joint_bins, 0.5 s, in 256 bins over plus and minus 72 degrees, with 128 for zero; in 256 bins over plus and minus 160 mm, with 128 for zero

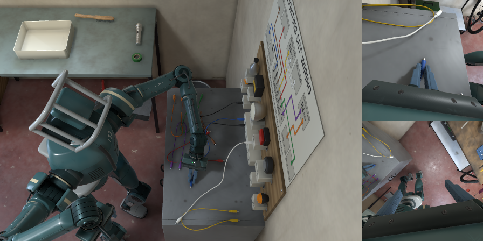R joints 160 49 -118 101 -42 110 -131, 323 -252 1340, 0 0 -100, 0 -100 0, 110. L joints 78 65 -104 113 99 -39 -39, 418 182 917, 15 -56 -81, -97 -26 0, 10. Torso joints 453. Base. Camera 671 -365 2421, -26 46 -85, 88 47 -1

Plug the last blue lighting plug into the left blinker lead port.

128 128 128 128 128 128 128 255 135 141 133 138 130 119 135 0 128 128 128 128
